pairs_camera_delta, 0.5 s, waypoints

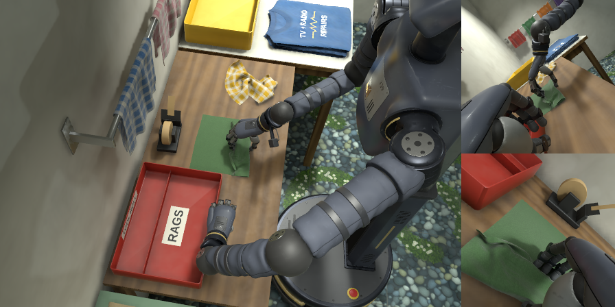R 43 -22 1566, -7 54 84, -99 -11 -2, 50, tips 15 17 124, 21 81 126, 4 81 125, -13 77 122, -28 77 109. L -4 189 1344, 7 6 100, -20 98 -5, 11, tips 15 -34 124, 21 -60 125, 4 -60 125, -12 -60 121, -28 -63 110. Base. Camera 2099, 3 -54 -84

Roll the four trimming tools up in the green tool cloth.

R: position x=+4 y=+2 z=+3 rotation rx=+0.1 ry=+0.2 rz=-0.1 grip=-25 thumb thumb_x=+1 thumb_y=+9 thumb_z=-2 index index_x=+0 index_y=-9 index_z=-1 middle middle_x=+0 middle_y=-6 middle_z=-1 ring ring_x=+0 ring_y=-5 ring_z=+0 little little_x=+0 little_y=-4 little_z=+0 | L: position x=+0 y=-1 z=+0 grip=+1 thumb thumb_x=+0 thumb_y=+0 thumb_z=+0 index index_x=+0 index_y=+1 index_z=+0 middle middle_x=+0 middle_y=+0 middle_z=+0 ring ring_x=+0 ring_y=+0 ring_z=+0 little little_x=+0 little_y=+0 little_z=+0
